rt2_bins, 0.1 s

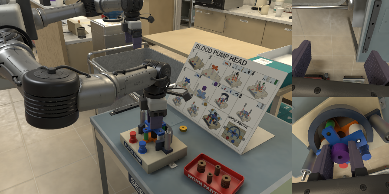R 430 -448 111, 0 0 -100, -18 -98 0, 28. L 520 -8 250, 0 0 -100, 0 -100 0, 94. Base. Camera 156 -1045 563, 33 81 -48, 92 -38 -1

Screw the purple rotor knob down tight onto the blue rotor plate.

0 128 128 128 128 127 85 255 128 128 128 128 128 128 0 128 128 128
